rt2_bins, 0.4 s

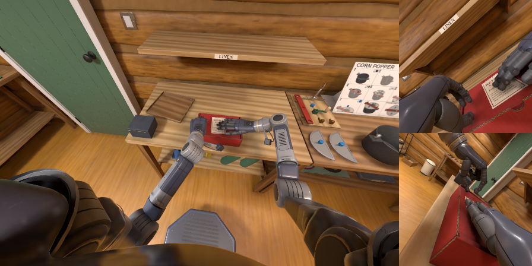R 560 -113 31, 6 34 -94, 13 93 35, 27, tips 56 104 74, 27 141 99, 1 150 106, -18 141 102, -40 123 85. L 547 53 94, 56 0 -83, -83 0 -56, 16, tips 14 -33 124, 24 -64 126, 7 -64 125, -10 -40 66, -21 -39 60. Base. Head 8 53. Camera 105 10 637, 59 8 -80, 14 -99 0

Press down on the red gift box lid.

0 111 128 128 128 128 128 187 128 128 128 128 128 128 131 129 127 128 129 126 128 128 128 128 128 128 128 128 128 199 128 129 127 128 128 128 128 128 128 128 128 128 128 128 128 128 128 128 128 128
